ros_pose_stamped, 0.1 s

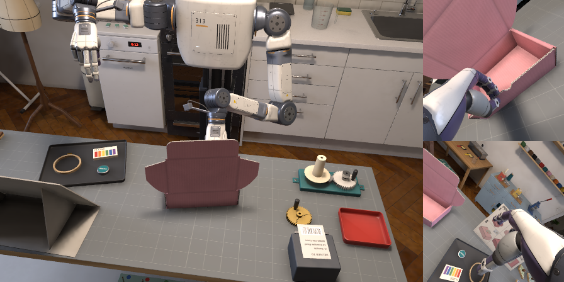R 440 -327 1256, 8 2 -100, 96 26 9, 96, tips 15 -12 123, 24 105 124, 6 106 125, -10 40 66, -21 39 59. L 444 40 931, 0 0 -100, -100 -9 0, 0, tips 16 -40 122, 23 -54 123, 8 -52 124, -10 -43 56, -22 -42 51. Base. Camera 1390 142 1802, -77 -8 -63, -13 99 2
right_pose: {position: {x: 0.4402, y: -0.3271, z: 1.2559}, orientation: {x: 0.607, y: 0.794, z: 0.034, w: 0.025}}
right_gripper: {position: 0.0960}
right_thumb: {thumb_x: 0.0151, thumb_y: -0.0123, thumb_z: 0.1230}
right_index: {index_x: 0.0237, index_y: 0.1054, index_z: 0.1243}
right_middle: {middle_x: 0.0061, middle_y: 0.1063, middle_z: 0.1253}
right_ring: {ring_x: -0.0101, ring_y: 0.0398, ring_z: 0.0662}
right_little: {little_x: -0.0214, little_y: 0.0386, little_z: 0.0594}
left_pose: {position: {x: 0.4439, y: 0.0397, z: 0.9308}, orientation: {x: -0.739, y: 0.674, z: 0.002, w: 0.001}}
left_gripper: {position: 0.0000}
left_thumb: {thumb_x: 0.0164, thumb_y: -0.0404, thumb_z: 0.1223}
left_index: {index_x: 0.0232, index_y: -0.0541, index_z: 0.1232}
left_middle: {middle_x: 0.0083, middle_y: -0.0516, middle_z: 0.1245}
left_ring: {ring_x: -0.0103, ring_y: -0.0432, ring_z: 0.0561}
left_little: {little_x: -0.0221, little_y: -0.0421, little_z: 0.0509}
base: {forward: 0.0000, left: 0.0000, turn_left: 0.000}

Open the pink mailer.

right_pose: {position: {x: 0.4396, y: -0.3358, z: 1.2304}, orientation: {x: 0.631, y: 0.775, z: 0.032, w: 0.026}}
right_gripper: {position: 0.0811}
right_thumb: {thumb_x: 0.0151, thumb_y: -0.0013, thumb_z: 0.1240}
right_index: {index_x: 0.0237, index_y: 0.0904, index_z: 0.1253}
right_middle: {middle_x: 0.0061, middle_y: 0.0943, middle_z: 0.1253}
right_ring: {ring_x: -0.0102, ring_y: 0.0401, ring_z: 0.0657}
right_little: {little_x: -0.0212, little_y: 0.0386, little_z: 0.0594}
left_pose: {position: {x: 0.4439, y: 0.0394, z: 0.9310}, orientation: {x: -0.739, y: 0.674, z: 0.002, w: 0.001}}
left_thumb: {thumb_x: 0.0164, thumb_y: -0.0459, thumb_z: 0.1203}
left_index: {index_x: 0.0227, index_y: -0.0521, index_z: 0.1227}
left_middle: {middle_x: 0.0073, middle_y: -0.0481, middle_z: 0.1230}
left_ring: {ring_x: -0.0107, ring_y: -0.0427, ring_z: 0.0557}
left_little: {little_x: -0.0215, little_y: -0.0416, little_z: 0.0512}
base: {forward: 0.0000, left: -0.0001, turn_left: 0.000}
